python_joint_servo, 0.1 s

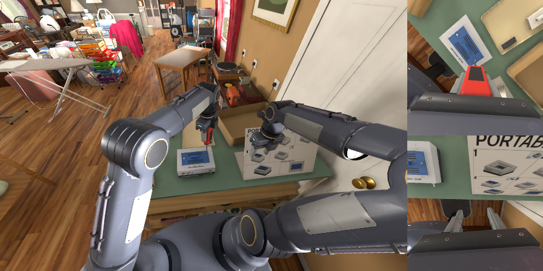R joints 13 -5 1 115 -21 67 -4, 313 -328 253, 0 0 -100, 0 -100 0, 57. L joints -51 55 -16 58 -2 81 84, 461 -134 261, 0 -1 -100, 69 -73 0, 42. Torso joints 583. Base. Camera 40 -12 737, 66 -16 -74, -24 -97 0
right.servo_j([0.236, -0.090, 0.021, 2.004, -0.369, 1.176, -0.078])
right.gripper.move(0.057)
left.servo_j([-0.897, 0.964, -0.284, 1.014, -0.028, 1.417, 1.472])
left.gripper.move(0.042)
torso.move(0.583)
base.move(0.000, 0.000, 0.000)

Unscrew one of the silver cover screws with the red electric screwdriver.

left.servo_j([-0.897, 0.964, -0.284, 1.025, -0.028, 1.406, 1.471])
left.gripper.move(0.028)
